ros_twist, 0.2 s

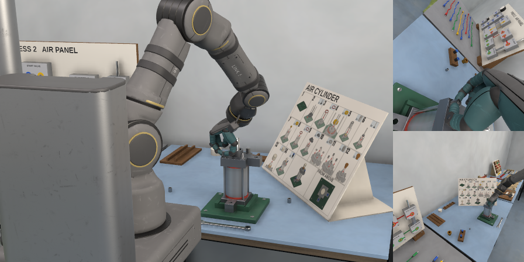R 481 -53 949, 16 -6 -99, 38 92 0, 0, tips 16 29 90, 15 47 92, 6 37 58. Base. Camera -850 -480 1414, 90 34 -27, 35 -94 -2

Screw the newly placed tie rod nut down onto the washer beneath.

twist: {linear: {x: 0.005, y: -0.004, z: 0.015}, angular: {x: -0.01, y: 0.00, z: -1.96}}
gripper: {position: 0.000}
thumb: {thumb_x: -0.002, thumb_y: 0.005, thumb_z: -0.005}
index: {index_x: 0.000, index_y: 0.000, index_z: 0.000}
middle: {middle_x: 0.000, middle_y: 0.000, middle_z: -0.007}
cmd_vel: {linear: {x: 0.000, y: 0.000}, angular: {z: 0.00}}
